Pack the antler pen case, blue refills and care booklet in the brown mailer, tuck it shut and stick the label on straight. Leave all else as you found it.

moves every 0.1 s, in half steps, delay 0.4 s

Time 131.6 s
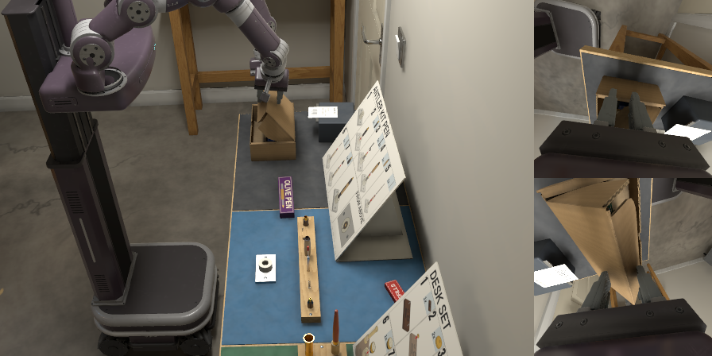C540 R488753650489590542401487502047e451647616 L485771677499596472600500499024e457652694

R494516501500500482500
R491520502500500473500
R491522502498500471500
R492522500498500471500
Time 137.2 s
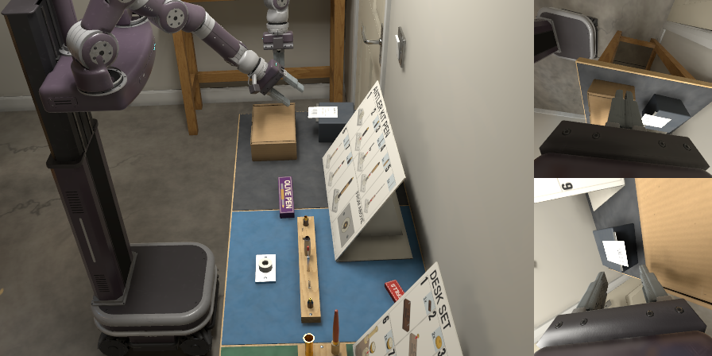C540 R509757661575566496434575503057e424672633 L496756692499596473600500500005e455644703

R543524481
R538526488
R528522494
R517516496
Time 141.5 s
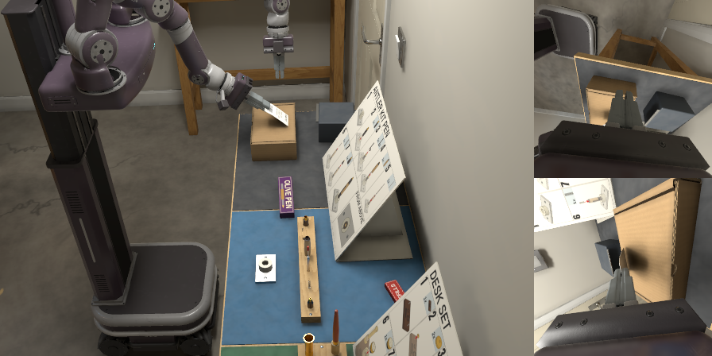C540 R487759648582557499443582500000e417663630 L496757686499596473600501499005e455646699

R492522500e508518510 L497522411e499518467
R494514501 L497524420
R496506499 L494530443
L493534468498502500500
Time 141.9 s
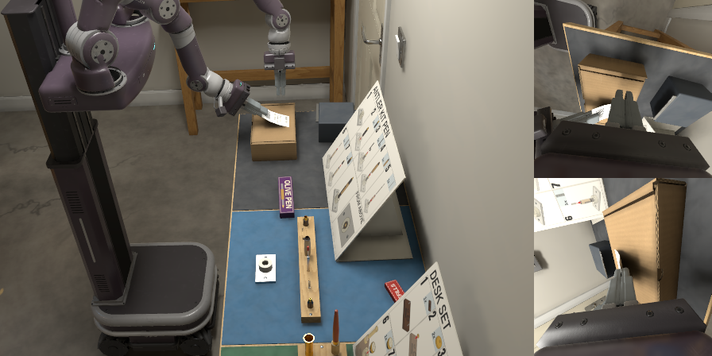C540 R485764648582557500443582500000e420666634 L497762667499596473600501499005e456650687

L495528487
L497520497
L498508500500500498500
hold
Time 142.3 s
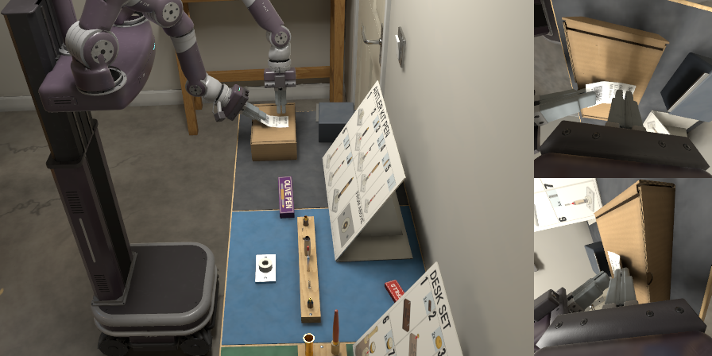C540 R484768648582557500443582500000e421669636 L496768651499596473600501499005e456656677

L498504500
hold
R498496500500500500512
hold
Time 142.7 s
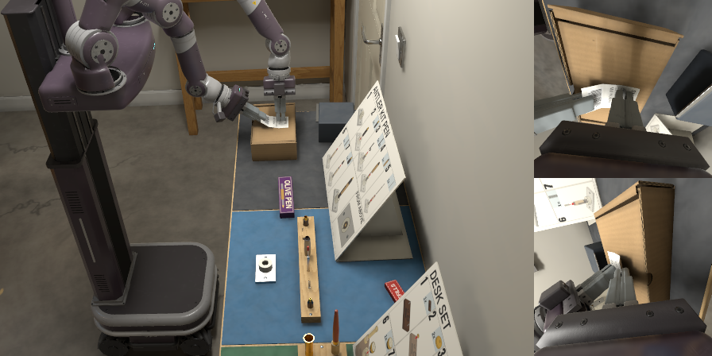C540 R484768648582557500443582500000e421669635 L496772649499596473600500499005e457659675

L498506500
R496490501
R494480501
R488468499
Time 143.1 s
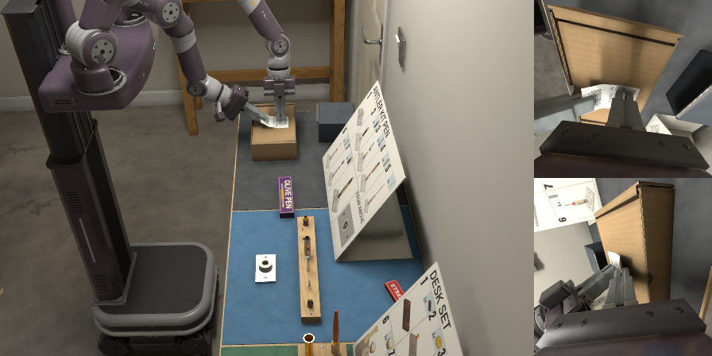C540 R484768648582557500443582500000e421669635 L496772649499596473600500499005e457660675

R482460498
R488456491
R492458480
R497466460e503462478 Le500506500
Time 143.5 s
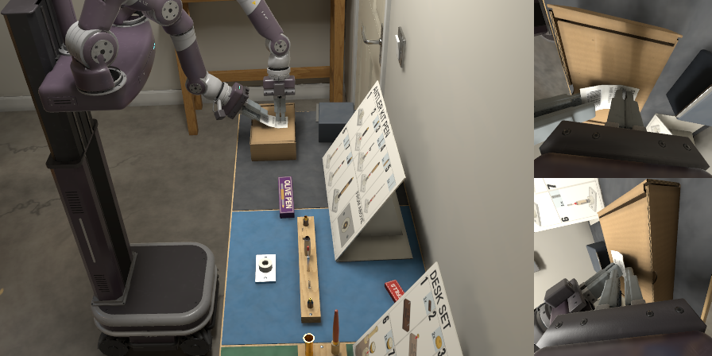C540 R483765648582557499443582500012e420665635 L496772649499596473600500498004e457660675

R497476448e512472474 Le498506500
R500486455
R500492471 L498504502
R499496485 L496496501
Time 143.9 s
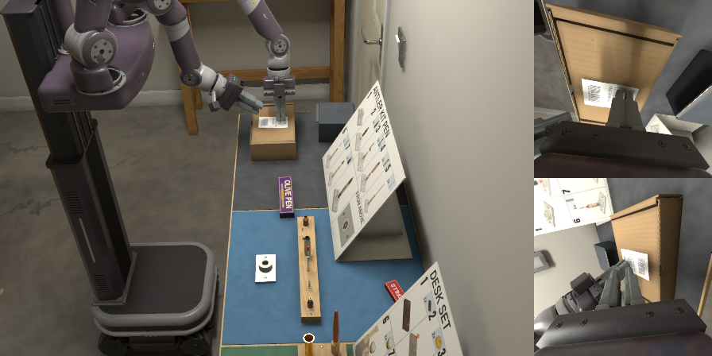C540 R481757645582557500443582500012e418659633 L496772649500596473600500499004e457660675

L491488502
L477488501
L465494500
L467508501
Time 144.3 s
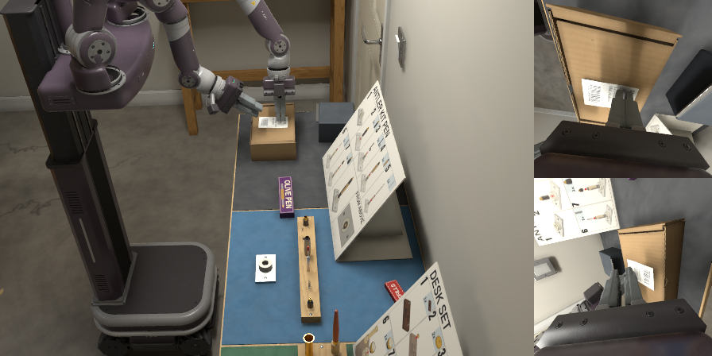C540 R481754637582557500443582500012e420654628 L496772649500596473600500499005e457660675

L482514500
L494512501
L498504502
L496496501
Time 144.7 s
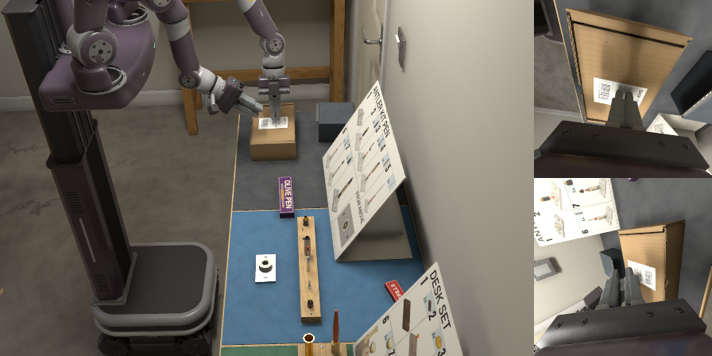C540 R481754637582557500443582500012e420654628 L491771650500596473600500499005e455656675

L490486500
L471486500
L457496501
L463510502
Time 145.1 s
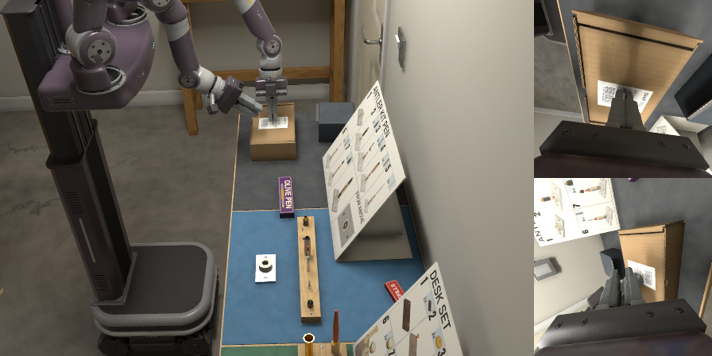C540 R481754637582557500443582500012e420654628 L490772650500596473600500499005e455657675

L479516502
L494514501
R500500500 L498504500
L498490500
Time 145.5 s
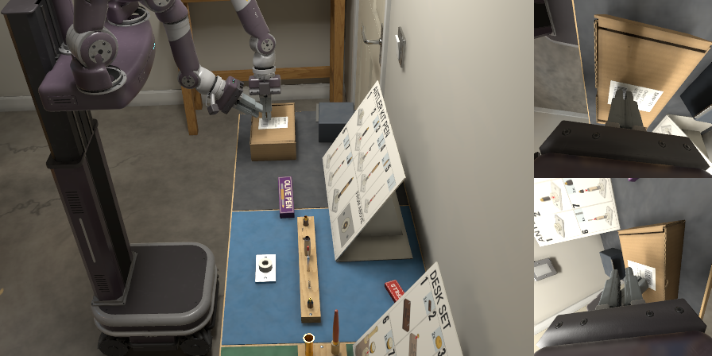C540 R481754637582557500443582500012e420654628 L484771650500596473600500499005e454653674

L498476500
L498476498
hold
hold
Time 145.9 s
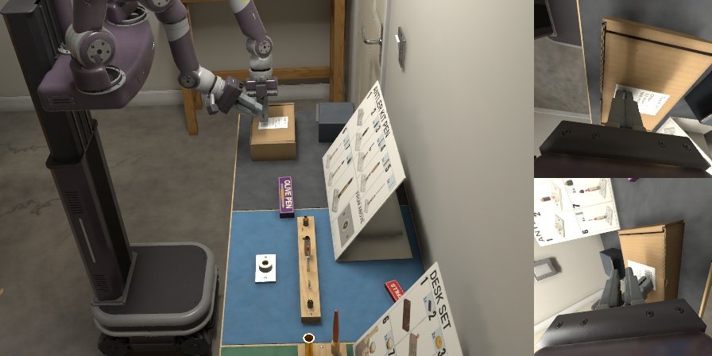C540 R481754637582557500443582500012e420654628 L482772650500596473600500499005e453654674

hold
hold
hold
L500498502
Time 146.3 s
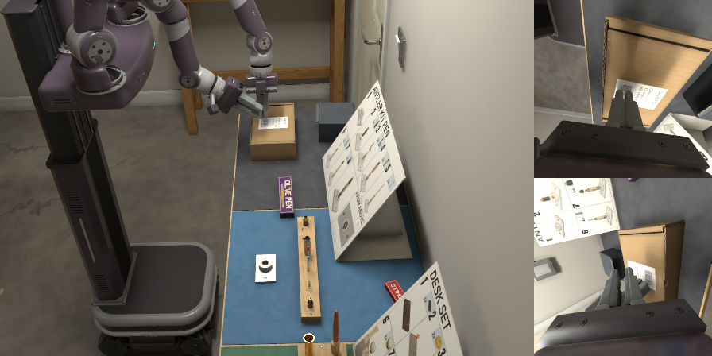C540 R481754637582557500443582500012e420654628 L482769650500596473600500499005e453651674

R498498502
L498500502
hold
hold
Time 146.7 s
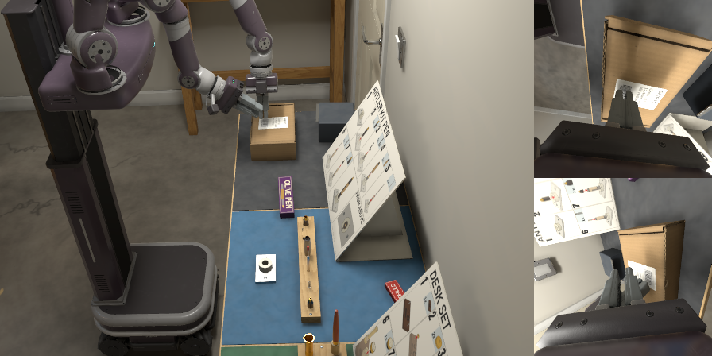C540 R481754637582557500443582500012e420654628 L483769650499596473600500499005e453651674

hold
R498490498500500500540 L499488504500500500540
R499480494500500500540 L498474508500500500540
R498466483500500500533 L498452518500500500540
R496454472 L497436532500500500515
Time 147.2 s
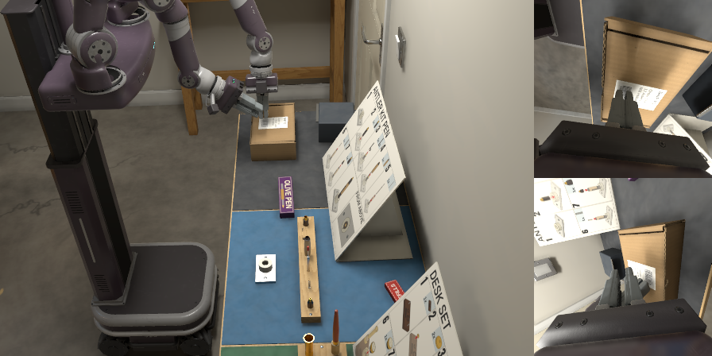C540 R481754637582557500443582500012e420654628 L483769650499596473600500499005e453651674

R498450465 L497428551
R498454463 L498428563
R498468471 L499436567
R500482482 L498446565
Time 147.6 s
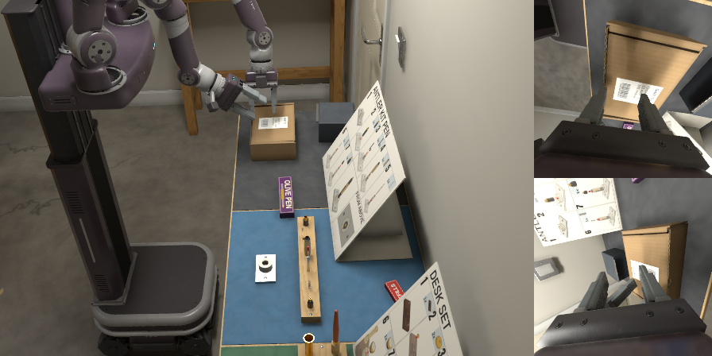C540 R482751635582557500443582500059e419651626 L483764652500596473600500499056e452647676

R500490492 L497464549
R499496496 L498478528
L499488512
L499494504
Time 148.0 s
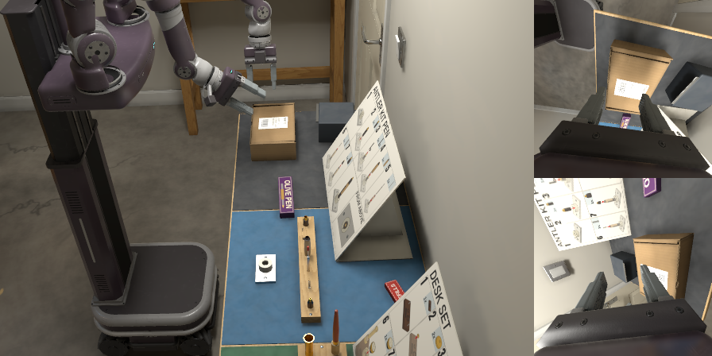C540 R481742628582558500442582500059e416642619 L483750664500596472600500499060e448634685

hold
hold
hold
hold
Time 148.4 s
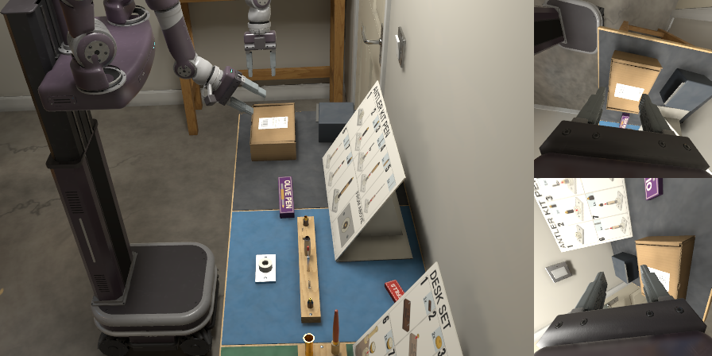C540 R482741627582558500442582500059e416641618 L483744671499596472600500499060e446630690

R496498499
hold
hold
hold
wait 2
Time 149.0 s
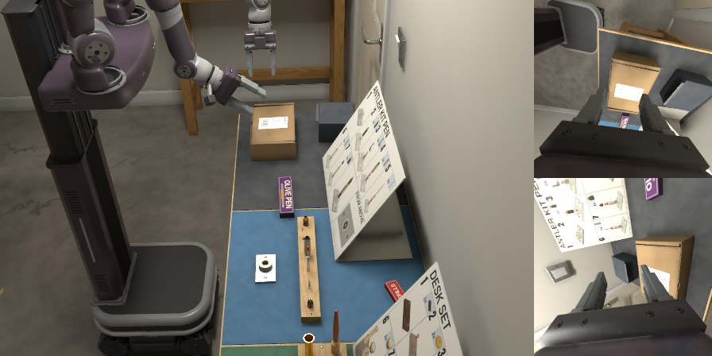C540 R482741627582557499443582500059e416641618 L483744671499596473600500499060e446630690

hold
hold
hold
hold
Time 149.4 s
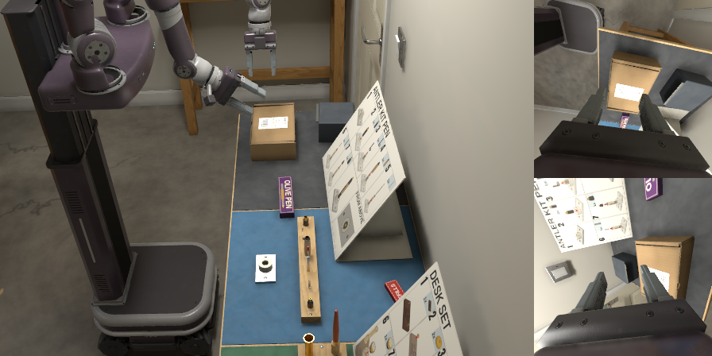C540 R481741627582557499443582500059e416641618 L483744671499596473600500499060e446630690

hold
hold
hold
hold
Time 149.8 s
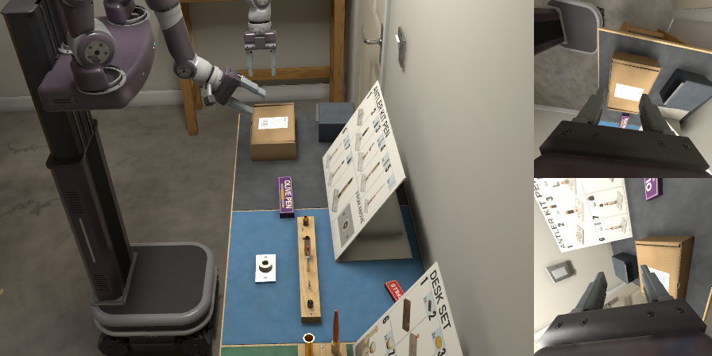C540 R481741627582557499443582500059e416641618 L483744671499596473600500499060e446630690

done
